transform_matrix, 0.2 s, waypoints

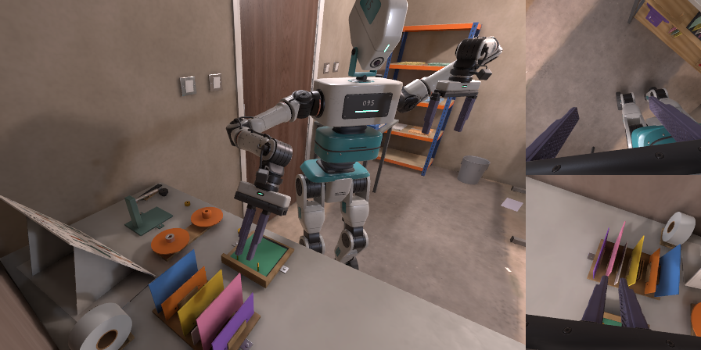R 581 -551 168, 38 -39 -84, -61 -79 9, 20. L 304 216 349, 0 0 -100, 0 -100 0, 128. Base. Camera 1025 -593 623, -87 17 -47, 19 98 0
right matrix: 0.698 -0.607 0.379 0.581 -0.476 -0.789 -0.387 -0.551 0.534 0.090 -0.840 0.168; gripper: 0.020
left matrix: 1.000 0.002 0.001 0.304 0.002 -1.000 0.000 0.216 0.001 0.000 -1.000 0.349; gripper: 0.128
base: 0.000 0.000 0.000

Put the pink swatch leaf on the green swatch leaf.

right matrix: 0.631 -0.694 0.348 0.604 -0.602 -0.720 -0.344 -0.562 0.490 0.007 -0.872 0.168
left matrix: 1.000 0.001 0.001 0.304 0.001 -1.000 0.000 0.216 0.001 0.000 -1.000 0.350
